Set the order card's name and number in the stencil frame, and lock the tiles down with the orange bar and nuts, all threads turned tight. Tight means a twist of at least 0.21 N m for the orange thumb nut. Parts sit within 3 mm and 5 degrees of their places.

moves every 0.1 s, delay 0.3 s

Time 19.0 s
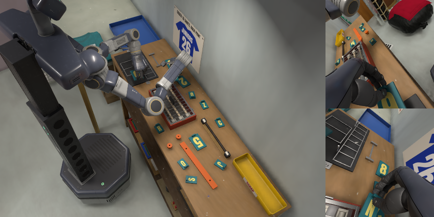C553 R519787531500600500478500597002t515538625i524556625m506555625r490543556l478542551e489753443 L467787523500600500463500593003t515461624i523444625m506443625r490457556l478458551e418720490

R462504540501528498500 L458502534499499501500e508499516
R459504543502531497500 L454503537498499501500e513487525
R459504543502532497500 L454503538498498501500e515480531
R460504544501532497500 L454502538499498502500e515476539
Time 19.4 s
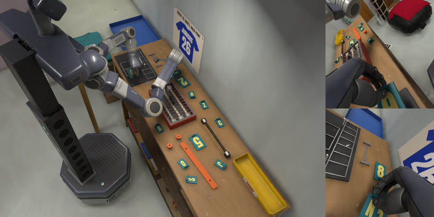C553 R512788539502600500499500600002t515538625i524556625m506555625r490543556l478542551e486757444 L458787530499600499462501592003t515461624i523444625m506443625r490457556l478458551e418721492

R460504543500532497500 L453502538499499502500e513480544
R461503543500532497500 L453502538499499501500e510485549
R461505544500532496500 L453503538499499502500e507490551
R461508543500532496500 L455503537499499502500e502492553
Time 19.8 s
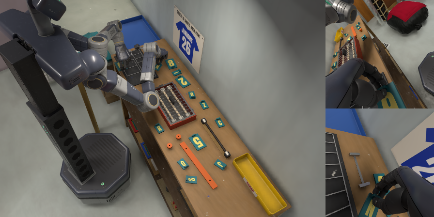C553 R494790559506600500544497590002t515538625i524556625m506555625r490543556l478542551e482762460 L439789547498600497459502591003t515461624i523444625m506443625r490457556l478458551e424714505

R463511539500529497500 L457503534499499501500e499496550
R474516526500519498500 L466501526499499501500e496497542
R486519512501509499500 L477500517e495493532
R495513503501503500500 L489500507t501488496i499505498
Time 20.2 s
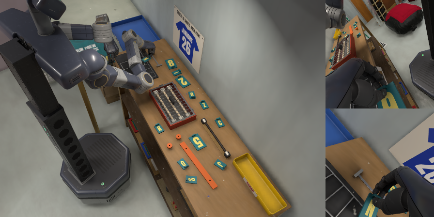C553 R478793577510599496580494559002t515538625i524556625m506555625r490543556l478542551e473758489 L419790563496600494458504591003t515461624i523444625m506443625r490457556l478458551e427709526

hold
R500500498
hold
L500499500
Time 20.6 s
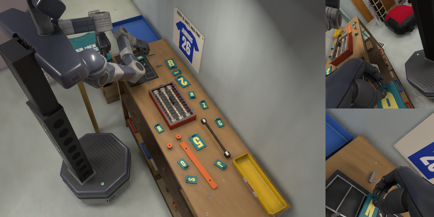C553 R471800585511599494590493543002t515538625i524556625m506555625r490543556l478542551e464755501 L408791572496600493457505590003t515461624i523444625m506443625r490457556l478458551e426706540

hold
L500499499
L501499499
hold
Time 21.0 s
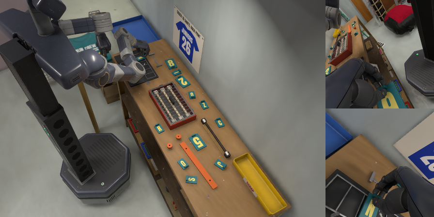C553 R471800585511599494590493543002t515538625i524556625m506555625r490543556l478542551e464755501 L408791572495600493457504590003t515461624i523443625m506443625r490457556l478458551e426707540

hold
hold
R499502498500498500500
R499504498499496500500
R499505498t499513495
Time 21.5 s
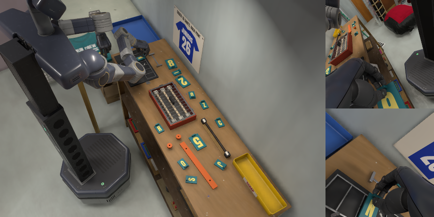C553 R471800585511599494590493543002t515538625i524556625m506555625r490543556l478542551e464755501 L408791572495600493457504590003t515461624i523443625m506443625r490457556l478458551e426707540

R499504498
R497502499500500501500
R496501500501500502500
R499503499504500506500
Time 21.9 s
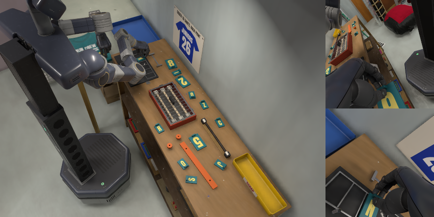C553 R471802585511599493588493546002t515538625i524556625m506556625r490543556l478542551e464756500 L408791572495600493457504590003t515461624i523443625m506443625r490457556l478458551e426707540

R502504498506500510500t500510497i499495499m500495498
R502502497504500507500t500503499i500498499m500498499
R501500498t500499500i500501500m500501500
R500499499t500498500i500502500m500502500
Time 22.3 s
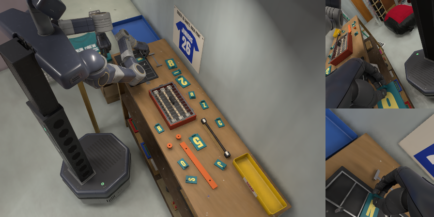C553 R470803585504600497589497546002t514539624i524556626m506556625r490543556l478542551e465757498 L408791572496600493457504590003t515461624i523443625m506443625r490457556l478458551e426707540

R500499499500500500500t500497500i500503500m500503500
Rt500496500i500504500m500504500
Rt500495500i500504500m500504500r500498504l501498503
Rr500499503l500499503
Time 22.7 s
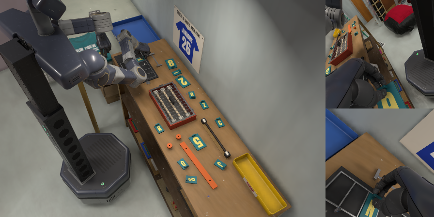C553 R470804585500600499589500546006t515536625i524558626m507558625r490543556l478542551e466759496 L408791572495600493457504590003t515461624i523443625m506443625r490457556l478458551e426707540

Rr500498507l501498505
Rr500500504l500499503
R500499499r500500504
Rr500500502l500500502
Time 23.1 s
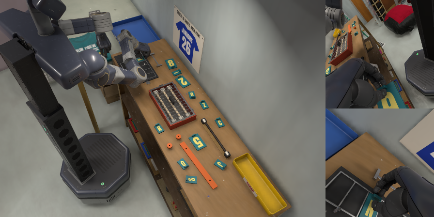C553 R471804585500600499589500546015t515531625i524562626m507562625r490542559l478541554e466759496 L408791572495600493457504590003t515461624i523443625m506443625r490457556l478458551e426707540

Rr500500502
Rr500500502
Rl501500502
Rr500499501 Le500506500
Le501520494
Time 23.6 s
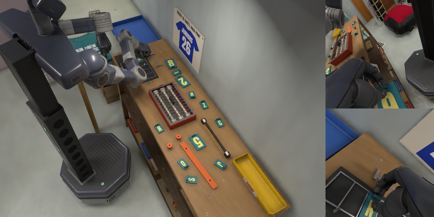C553 R471804585500600499589500546016t515531625i524562626m507562625r490541565l478539558e466759495 L408791572495600493457504590003t515461624i523443625m506443625r490457556l478458551e426707540

Re500499502 Le502530489
L499499499500499500500e501542484
L499500498e498537488
L500500499500500500500e498522493
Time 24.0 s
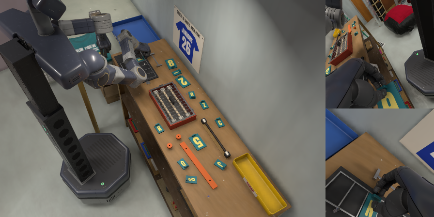C553 R471804585500600499589500546016t515531625i524562626m507562625r490540566l479539559e466759495 L408791572496600493457504590003t515461624i523443625m506443625r490457556l478458551e426708539

L499500499e499509497
Le499503502
hold
hold
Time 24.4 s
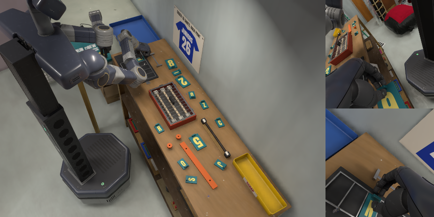C553 R471804585500600499589500546016t515531625i524562626m507562625r490540566l479539560e466759495 L408791572495600493456504590003t515461624i523443625m506443625r490457556l478458551e426722533

L500499499t500489496m500506497
R499493498
R500487498500499500500
R501481494500497500500
R501478488500494500500
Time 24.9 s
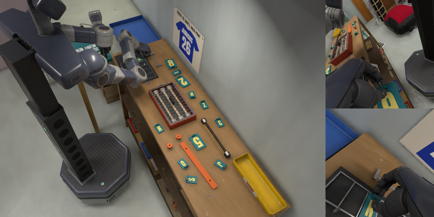C553 R471804585500600499589500546016t515531625i524562626m507562625r490540566l479539560e466759495 L408791572495600493456504590003t515461624i523443625m506443625r490457556l478458551e426723533

R502480480500489500500
R503484474500484500500
R504488471500481500500e516509466
R505490470500481500500
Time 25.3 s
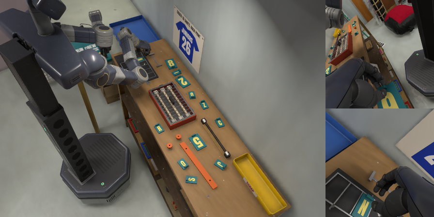C553 R471796582500600499586500551016t515531625i524562626m507562625r490540566l479539560e469759493 L408791572495600493456504590003t515461624i523444624m507444625r490457556l478458551e426723533

R504491470500481500500
R504491470500481501500
R504492472499483500500
R503492476499485500500
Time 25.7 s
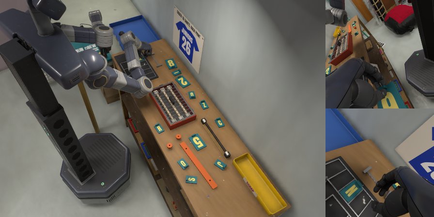C553 R473791570501600500570500571016t515531625i524562626m507562625r490540566l479539560e475763478 L408791572495600493456504590003t515461624i523444624m507444625r490457556l478458551e426723533

R501495486500491500500
hold
hold
hold
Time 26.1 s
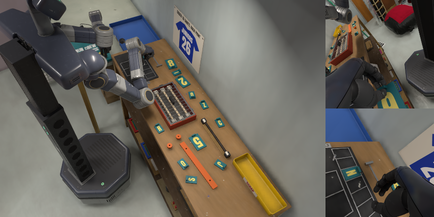C553 R475787558500600500549500587016t515531625i524562626m507562625r490540566l479539560e476766464 L408791572495600493456504590003t515461624i523444624m507444625r490457556l478458551e426723533

hold
hold
B500499496
B499495484
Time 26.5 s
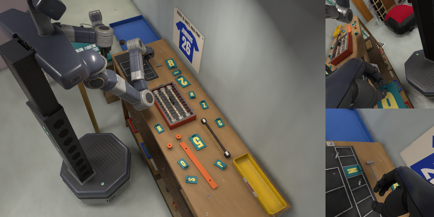C553 R475787557500600500547500588016t515531625i524562626m507562625r490540566l479539560e476767463 L408791572495600493456504590003t515461624i523444624m507444625r490457556l478458551e426723533

B499490467
B498486451
B497483441
B497482435
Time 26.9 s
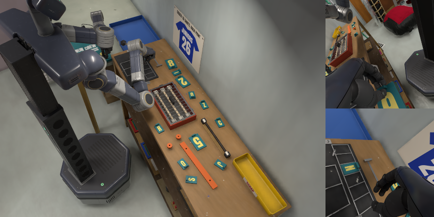C553 R478787554501600499550500587016t515531625i524562626m507562625r490540566l479539560e476767460 L412791570495600493459505591003t515461624i523444624m507444625r490457556l478458551e427723532

R498499498 B497482435
B497483440
B497486450
B498490463
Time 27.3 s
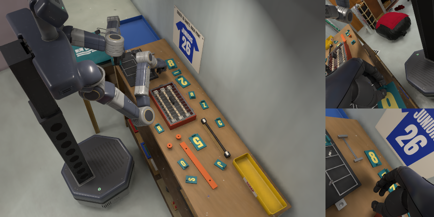C553 R496787526500600500565500576016t515531625i524562626m507562625r490540566l479539560e477767438 L434791555494600494477504597003t515461624i523444624m507444625r490457556l478458551e440723516

B499494479
hold
hold
hold
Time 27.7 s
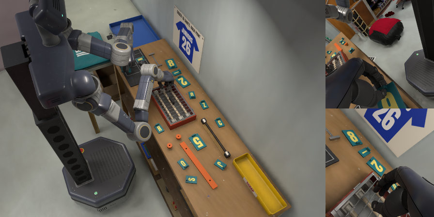C553 R505787504500600500575500566016t515531625i524562626m507562625r490540566l479539560e473767417 L447791541493600496491504599003t515461624i523444624m507444625r490457556l478458551e450723500

hold
hold
hold
hold
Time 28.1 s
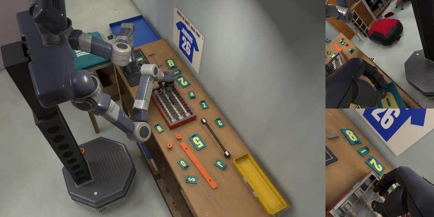C553 R505787505500600500575500566016t515531625i524562626m507562625r490540566l479539560e473767416 L447791542493600495491504599003t515461624i523444624m507444625r490457556l478458551e450723499

hold
hold
hold
hold
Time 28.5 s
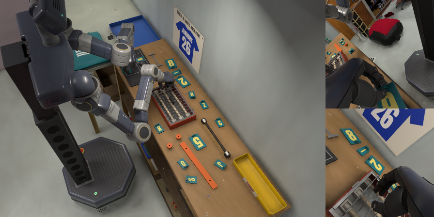C553 R505787504500600500575500566016t515531625i524562626m507562625r490540566l479539560e473767416 L448791541493600495491504599003t515461624i523444624m507444625r490457556l478458551e450723499

B500501500
B500510500
B500524500
B500539500
B499548500
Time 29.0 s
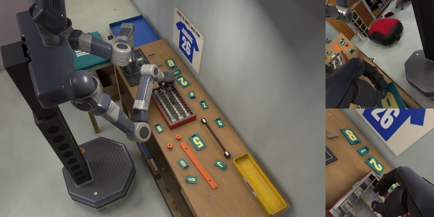C553 R505787504500600500575500566016t515531625i524562626m507562625r490540566l479539560e473767416 L448791542493600495491504599003t515461624i523444624m507444625r490457556l478458551e450723499

B499550500
Lt501488496 B500544500
B500530500
B500513500
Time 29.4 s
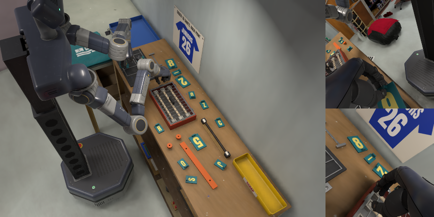C553 R498787518500600500575500566016t515531625i524562626m507562625r490540566l479539560e466767430 L441791555493600495491504599003t515461624i523444624m507444625r490457556l478458551e444723513

hold
hold
hold
hold
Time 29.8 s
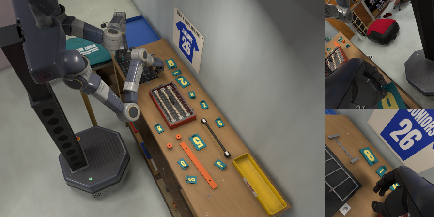C553 R491787532501600499575500566016t515531625i524562626m507562625r490540566l479539560e460767442 L434791569493600495491505599003t515461624i523444624m507444625r490457556l478458551e437723525

hold
hold
hold
hold
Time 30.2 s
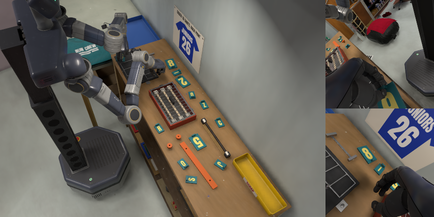C553 R493787529500600500575500566016t515531625i524562626m507562625r490540566l479539560e460767441 L435791567493600495491504599003t515461624i523444624m507444625r490457556l478458551e438723525

hold
hold
hold
hold
